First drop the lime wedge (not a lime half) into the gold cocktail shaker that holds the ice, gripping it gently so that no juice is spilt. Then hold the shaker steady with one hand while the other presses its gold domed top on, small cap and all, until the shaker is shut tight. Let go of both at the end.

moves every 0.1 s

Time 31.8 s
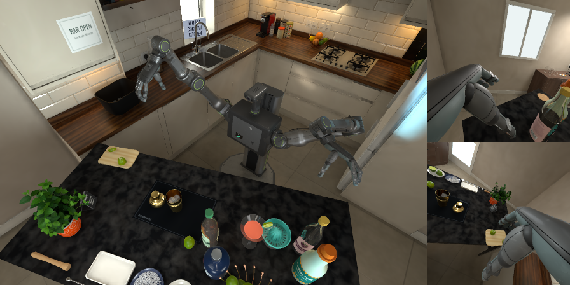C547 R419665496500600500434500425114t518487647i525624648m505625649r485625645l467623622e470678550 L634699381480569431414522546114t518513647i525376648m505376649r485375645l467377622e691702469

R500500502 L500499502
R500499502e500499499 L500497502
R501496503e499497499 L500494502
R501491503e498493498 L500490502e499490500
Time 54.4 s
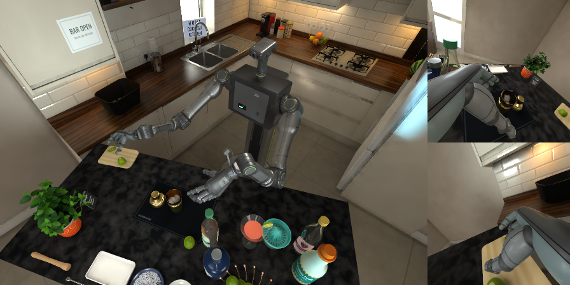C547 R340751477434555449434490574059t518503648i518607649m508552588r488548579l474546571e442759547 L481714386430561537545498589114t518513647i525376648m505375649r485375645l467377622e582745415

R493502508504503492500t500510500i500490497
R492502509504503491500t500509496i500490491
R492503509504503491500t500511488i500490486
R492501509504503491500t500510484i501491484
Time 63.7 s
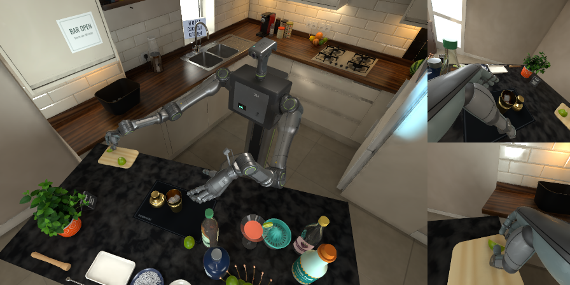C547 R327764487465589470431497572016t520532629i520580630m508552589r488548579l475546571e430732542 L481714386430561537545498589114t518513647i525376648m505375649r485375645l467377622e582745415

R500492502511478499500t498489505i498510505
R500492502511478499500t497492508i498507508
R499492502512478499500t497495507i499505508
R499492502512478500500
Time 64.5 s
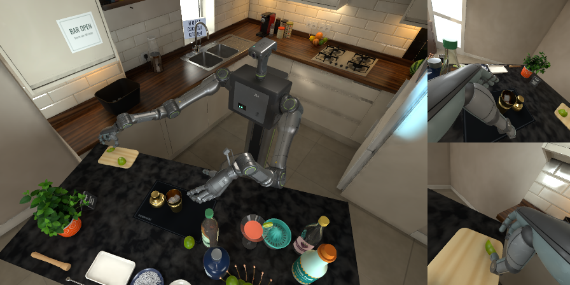C547 R326760488480596481405486528038t516517638i518594639m508552589r488548579l475546571e426732548 L481714386430561537545498589114t518513647i525376648m505375649r485375645l467377622e582745415

R499496501511478499500
R500497502511478499500
R500497501512478499500
R500498501512478500500
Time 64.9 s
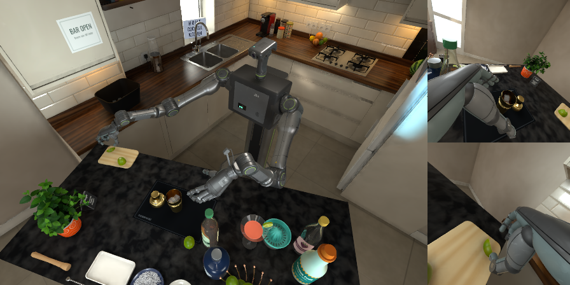C547 R326760489486599490401486498038t518517638i518594639m508552589r488548579l475546571e425729550 L481714386430561537545498589114t518513647i525376648m505375649r485375645l467377622e582745415

R500500501511478500500
R500502501511478499500
R500503502511479499500
R500503501511479499500
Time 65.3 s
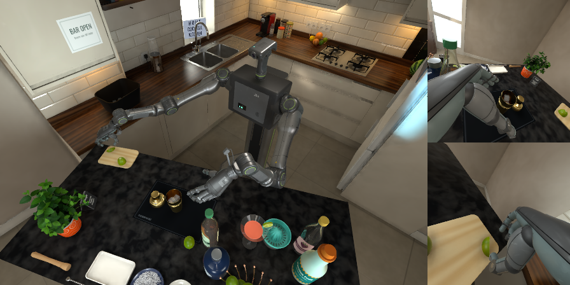C547 R325760489488599499404488475038t518517638i518594639m508552589r488548579l475546571e423725550 L481714386430561537545498589114t518513647i525376648m505375649r485375645l467377622e582745415

R501505501511480500500
R501507501510481499500
R502506501508484500500
R502506502506488500500
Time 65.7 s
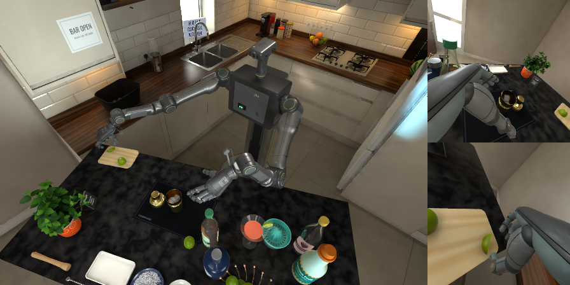C547 R324763490488599510413494451038t518517638i518594639m508552589r488548579l475546571e423719548 L481714386430561537545498589114t518513647i525376648m505375649r485375645l467377622e582745415

R503505502504492500500
R503504502502495500500
hold
R504500501
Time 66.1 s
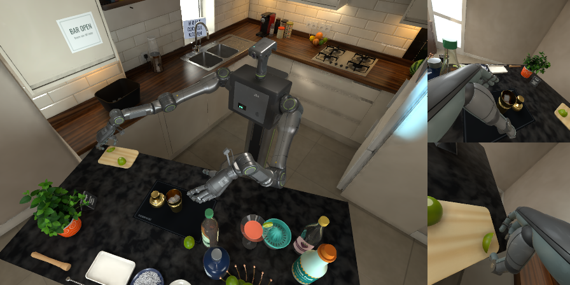C547 R324765490487598512417496444038t518517638i518594639m508552589r488548579l475546571e423716547 L481714386430561537545498589114t518513647i525376648m505375649r485375645l467377622e582745415

hold
R504498502500500500500
hold
R504498502
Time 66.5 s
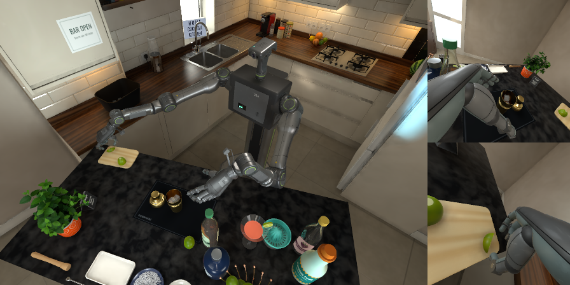C547 R324765490488598512417496444038t518517638i518594639m508552589r488548579l475546571e423716546 L481714386430561537545498589114t518513647i525376648m505375649r485375645l467377622e582745415

hold
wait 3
Ri500501500
Rt500498502i499504503
Rt502490506i499513508
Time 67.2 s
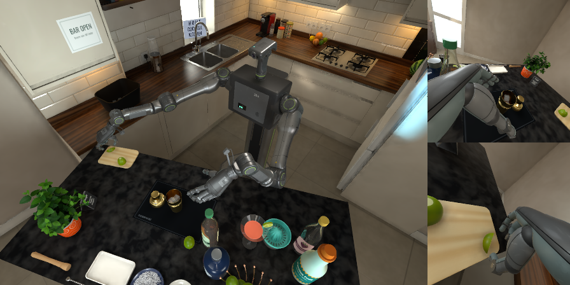C547 R324765490488598512417496444040t518516639i518596640m508552589r488548579l475546571e423716546 L481714386430561537545498589114t518513647i525376648m505375649r485375645l467377622e582745415

Rt500480509i499522509
Rt498477506i501523504
Rt499483502i501513500
Rt502491499i501505499
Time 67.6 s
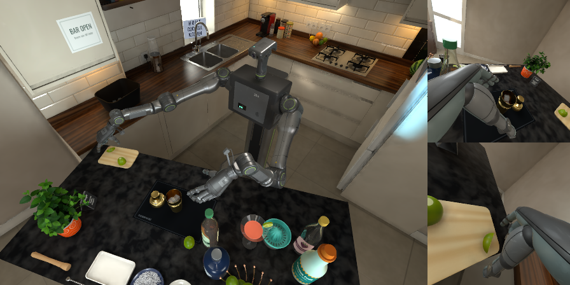C547 R324765490488598512417496444080t518490647i518623648m508552589r488548579l475546571e423716546 L481714386430561537545498589114t518513647i525376648m505375649r485375645l467377622e582745415

Rt500496500
Ri500501500
Rt499499500
Rt500507501i500492502
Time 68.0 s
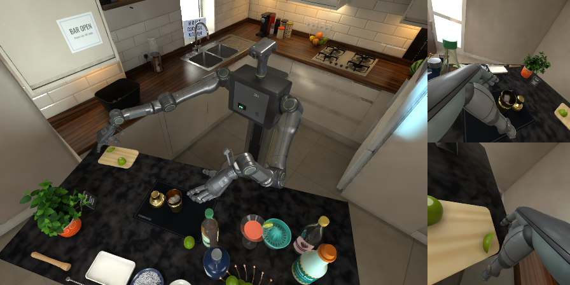C547 R324765490488598512417496444083t518487647i518624648m508552589r488548579l475546571e423716546 L481714386430561537545498589114t518513647i525376648m505375649r485375645l467377622e582745415

R505498501500499500500t500510501i500488501
R505498500500498500500t500512501i500487501
R506498499t500511500i500490500
R507498499t500511500i500490500
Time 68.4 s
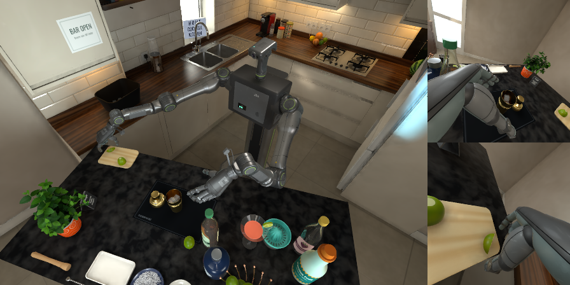C547 R324765489487598512418497443062t518501648i518609649m508552589r488548579l475546571e423715546 L481714386430561537545498589114t518513647i525376648m505375649r485375645l467377622e582745415

R508498499t500511500i500490500
R508499499t500510500i500490500
R507498498t500510500i500490500
R508499497t500510500i500489500
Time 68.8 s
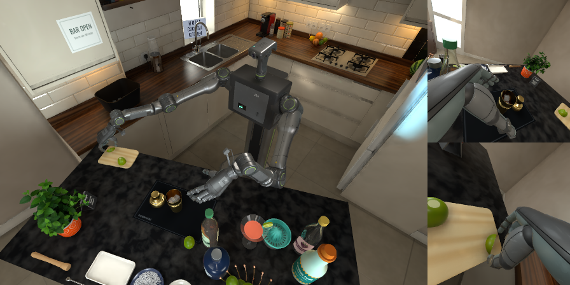C547 R325765488487598512418497443042t518514648i518595649m508552589r488548579l475546571e423717546 L481714386430561537545498589114t518513647i525376648m505375649r485375645l467377622e582745415

R508499497t500510500i500495500
R508499497t500503500i500495500
R508499497t500503500
R508500497t500500499
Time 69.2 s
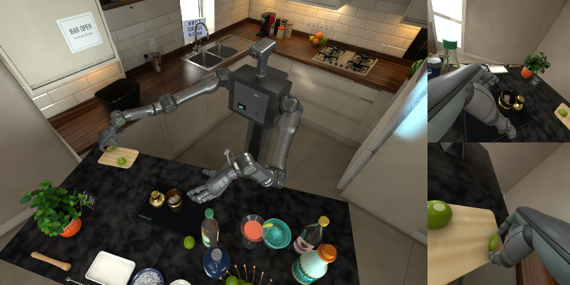C547 R327765486487598512418497443030t518522648i518587649m508552589r488548579l475546571e424719546 L481714386430561537545498589114t518513647i525376648m505375649r485375645l467377622e582745415

R507500497t500505499i500495499m500500497r500501497l500500498
R507500497t500502500i500499500m499500500r500501500l501500500
R506500498t500502500i500497500m499500500r501500500
R506500499i500502500m500500501r500500502l500500501
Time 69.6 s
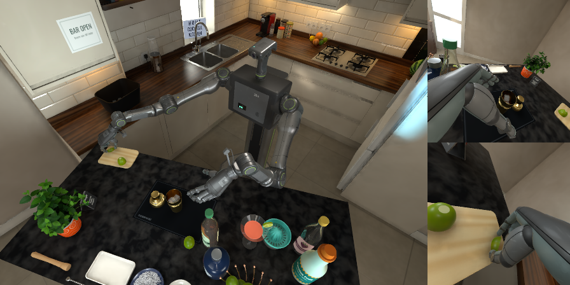C547 R328766485487598512418497443025t518525648i518585649m507552588r488548578l475546570e424720545 L481714386430561537545498589114t518513647i525376648m505375649r485375645l467377622e582745415

R505500500
R504499501t500499500
R502499504
R500498506
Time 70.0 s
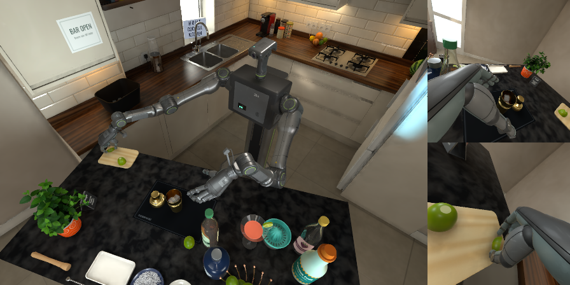C547 R328766485487598512418497443027t518525648i518587649m508552588r488548579l474546571e424720545 L481714386430561537545498589114t518513647i525376648m505375649r485375645l467377622e582745415

R498498509
R497498510
R497498510
R497498510t500501500
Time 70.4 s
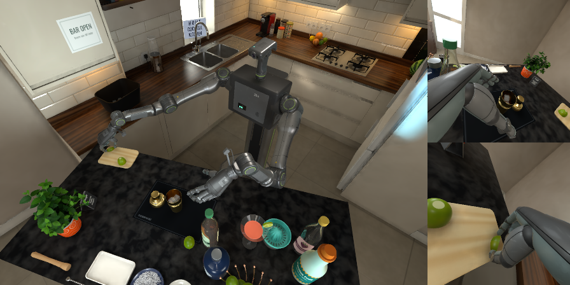C547 R326766487488598512418497443027t518525648i518587649m508552588r488548579l474546571e424719546 L481714386430561537545498589114t518513647i525376648m505375649r485375645l467377622e582745415

R498498510t500505500i500496500m500500498r500500497l501500498
R498498510m500500496l501501497
R499498509t500505500i500495500r500500496
R499499508m500500496r500500497l501500497
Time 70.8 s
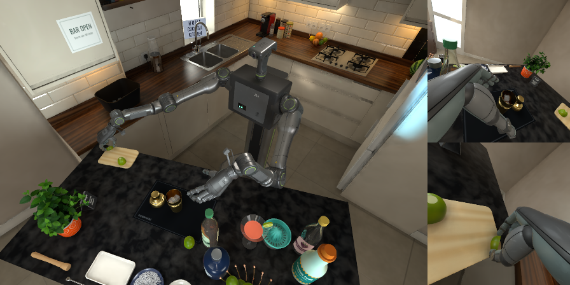C547 R324766490488598512418497443023t518527648i518585649m508552584r488548575l475547568e423717547 L481714386430561537545498589114t518513647i525376648m505375649r485375645l467377622e582745415

R501499506m500500497r500500497l500500497
R502499505t500502500i500498500r500501498l500500499
Rm500500501r500501500
Rt500501500l500500501
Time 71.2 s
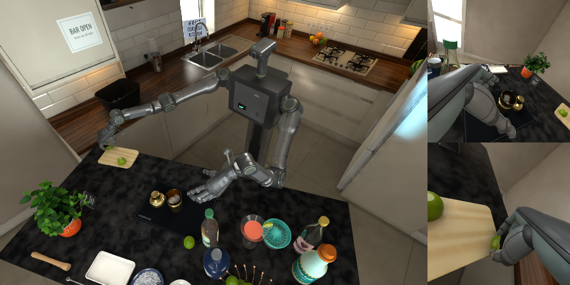C547 R324766491487598512418497443023t518527648i518585650m508552582r488549573l474547566e422717547 L481714386430561537545498589114t518513647i525376648m505375649r485375645l467377622e582745415

Ri500499499m500500502r500500502l501500502
Rm500500502
Rm500500502
Ri500499500r500500501l500500501
R503498502t499500500
R503496502500501500500t500499500i500499500m500500499r500500499l500500499
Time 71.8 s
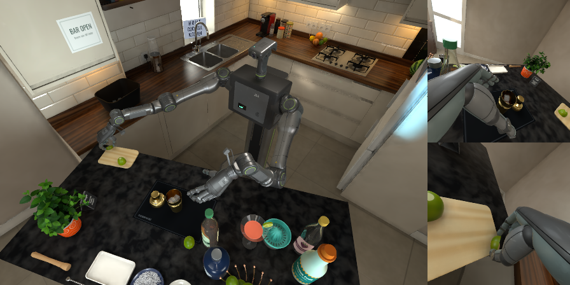C547 R324766491488598512418497443024t518527648i518586649m508552585r488549576l475547568e422717547 L481714386430561537545498589114t518513647i525376648m505375649r485375645l467377622e582745415

Ri500501500r500500499l500500499
Rt500499500
R503497504t500498500i500502500
R502499505t500494500i500505500m500500502r500500502l501500502
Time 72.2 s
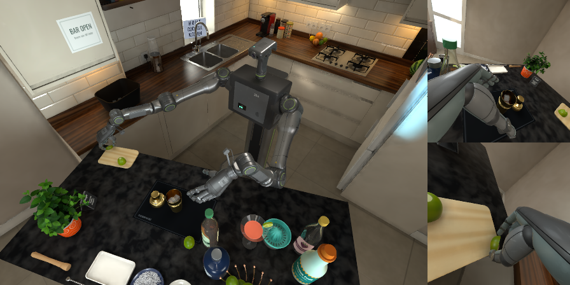C547 R323766491488598512418497443026t518525648i518587649m508552584r488549575l474547568e422716547 L481714386430561537545498589114t518513647i525376648m505375649r485375645l467377622e582745415

R501501507t500491500i500509500m500500503l500500502
R501504507t500489500i500511500m500500503r500500502l500500502
R501504506i500507500m500500502r500499502l500500502
R502505505
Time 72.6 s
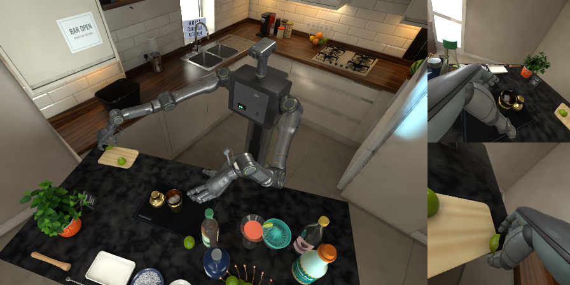C547 R322768492488598512418497443043t518514648i518598649m508551587r488548578l474547570e422715547 L481714386430561537545498589114t518513647i525376648m505375649r485375645l467377622e582745415

R503503504
R504502504m500500501
hold
hold
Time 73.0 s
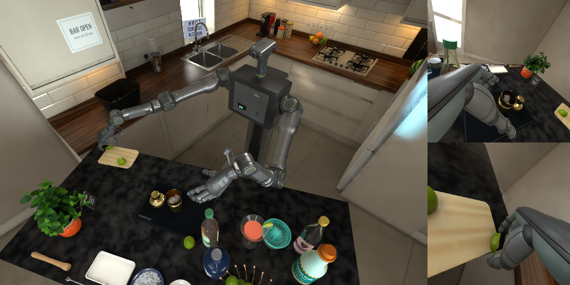C547 R322769493488598512418497443044t518513648i518598649m508551588r488548578l474547571e422714547 L481714386430561537545498589114t518513647i525376648m505375649r485375645l467377622e582745415

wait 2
Ri500499500
R505498503t500504500i500496500
Rt500505500i500495500
Rt500505500i500495500
R505498503t500504500i500495500
